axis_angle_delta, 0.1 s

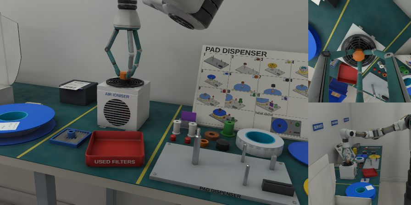R 648 -85 171, 1 0 -100, 7 -100 0, 30, tips 0 -24 199, 16 10 199, -18 11 199. Base. Camera -165 -382 362, 92 22 -32, 25 -97 6

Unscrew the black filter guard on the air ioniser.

position: -0.1 0.0 0.0; rotation: 0.00 0.01 1.00 35.3; gripper: 1.4; thumb: 0.0 1.4 -0.4; index: -1.7 -1.2 -0.7; middle: 2.0 -1.2 -0.8
base: 0.0 0.0 0.0
